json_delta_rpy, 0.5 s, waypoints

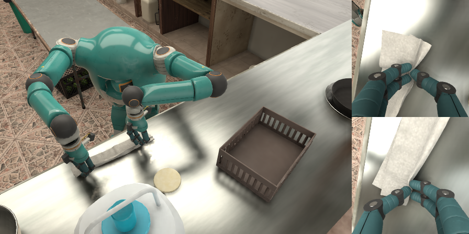R 611 24 25, 0 -1 -100, 38 93 -1, 0, tips 0 -7 144, 12 7 146, -12 7 145. L 452 189 27, -1 -1 -100, 46 89 -1, 0, tips 0 8 146, 12 -6 147, -12 -5 147. Camera 1063 426 816, -69 -11 -71, -15 99 0

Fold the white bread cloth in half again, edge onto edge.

{"right": {"position": {"x": 0.1, "y": -0.2, "z": 0.5}, "grip": 0.17, "thumb": {"thumb_x": 0.0, "thumb_y": -12.5, "thumb_z": 1.1}, "index": {"index_x": 0.0, "index_y": 11.9, "index_z": 0.5}, "middle": {"middle_x": 0.0, "middle_y": 11.9, "middle_z": 1.1}}, "left": {"position": {"x": -0.1, "y": -0.1, "z": 0.7}, "grip": 0.18, "thumb": {"thumb_x": 0.0, "thumb_y": 12.2, "thumb_z": -0.5}, "index": {"index_x": 0.0, "index_y": -13.6, "index_z": -0.5}, "middle": {"middle_x": 0.0, "middle_y": -14.2, "middle_z": -0.5}}}
